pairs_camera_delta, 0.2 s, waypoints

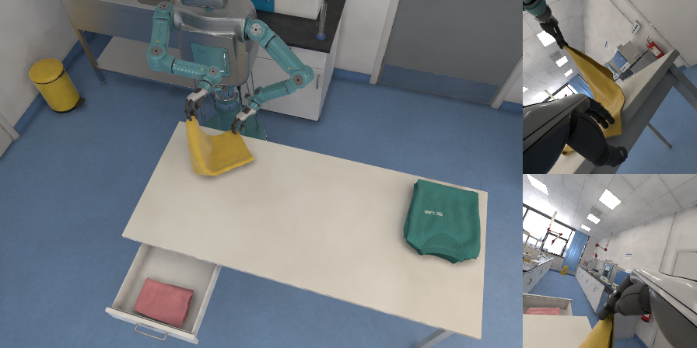R -304 -253 1958, -13 96 24, -70 9 -71, 0, tips 1 57 119, 19 31 117, 11 59 128. L -126 -237 2326, -28 79 55, 57 -32 76, 46, tips 15 -18 124, 21 -77 125, 4 -80 126. Base. Camera 2678, -3 -52 -85

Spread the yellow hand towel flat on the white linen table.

R: position x=+0 y=+0 z=+0 thumb thumb_x=+18 thumb_y=+24 thumb_z=-13 index index_x=-1 index_y=-3 index_z=-2 middle middle_x=-6 middle_y=-20 middle_z=-10 | L: position x=-3 y=+2 z=-1 rotation rx=-3.4 ry=-2.4 rz=+1.6 grip=-8 thumb thumb_x=+0 thumb_y=-2 thumb_z=+0 index index_x=+0 index_y=+5 index_z=+0 middle middle_x=+0 middle_y=+6 middle_z=-1 | base forward=+0 left=+0 turn_left=+0.0
